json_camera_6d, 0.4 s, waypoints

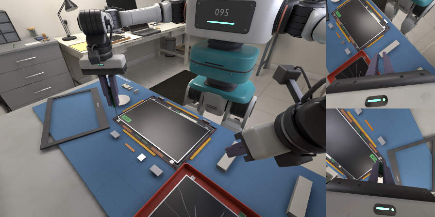R -180 -24 593, 2 79 61, -100 2 2, 13. L 174 101 393, -12 40 91, 96 -19 21, 16. Base. Camera 443, -2 -79 -61
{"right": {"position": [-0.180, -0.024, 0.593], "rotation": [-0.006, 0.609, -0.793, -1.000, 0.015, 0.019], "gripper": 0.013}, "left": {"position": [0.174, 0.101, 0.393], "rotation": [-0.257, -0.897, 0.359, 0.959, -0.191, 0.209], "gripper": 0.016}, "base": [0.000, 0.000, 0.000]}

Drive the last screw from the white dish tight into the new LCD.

{"right": {"position": [-0.179, -0.017, 0.598], "rotation": [-0.125, 0.607, -0.785, -0.992, -0.058, 0.113], "gripper": 0.000}, "left": {"position": [0.174, 0.101, 0.393], "rotation": [-0.257, -0.897, 0.359, 0.959, -0.191, 0.209], "gripper": 0.016}, "base": [0.000, 0.000, 0.000]}
